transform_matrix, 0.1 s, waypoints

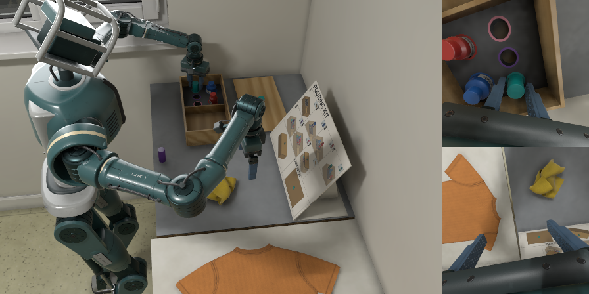R 501 -209 319, 0 0 -100, 0 100 0, 110. L 463 487 53, 0 0 -100, -83 55 0, 36. Base. Camera 206 -1177 1421, 15 68 -72, 98 -20 1
right matrix: -1.000 0.001 0.000 0.501 0.001 1.000 0.000 -0.209 0.000 0.000 -1.000 0.319; gripper: 0.110
left matrix: -0.554 -0.832 0.003 0.463 -0.832 0.554 0.003 0.487 -0.004 -0.001 -1.000 0.053; gripper: 0.036
base: 0.000 0.000 0.000

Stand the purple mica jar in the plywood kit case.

left matrix: -0.554 -0.832 0.003 0.458 -0.832 0.554 0.003 0.477 -0.004 -0.001 -1.000 0.093
